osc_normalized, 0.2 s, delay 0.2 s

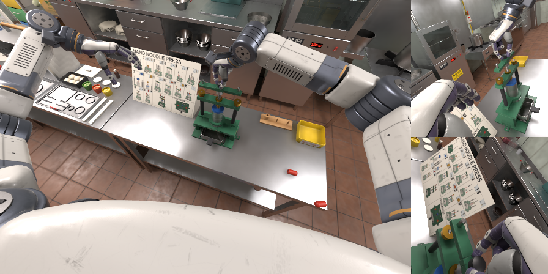R 620 34 1099, -1 1 -100, 83 55 -1, 6, tips 17 30 124, 19 58 125, 7 45 62, -10 43 56, -22 41 51. L 565 375 1144, -14 -42 -90, -59 76 -26, 90, tips 15 6 124, 20 -99 125, 4 -99 125, -12 -99 121, -28 -99 105. Base. Head 9 58. Camera 116 10 1507, 53 8 -85, 16 -99 0

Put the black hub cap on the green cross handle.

[0.007, 0.005, 0.000, 0.000, 0.000, 0.000, 1.00, 0.000, 0.000, 0.000, 0.000, 0.000, 0.000, 0.000, 0.000, 0.000, 0.000, 0.000, 0.000, 0.000, 0.000, 0.000, 0.000, 0.000, 0.000, 0.000, 0.000, 0.000, -0.88, 0.000, 0.000, 0.000, 0.000, 0.000, 0.000, 0.000, 0.000, 0.000, 0.000, 0.000, 0.000, 0.000, 0.000, 0.000, 0.000, 0.000, 0.000, 0.000, 0.000]
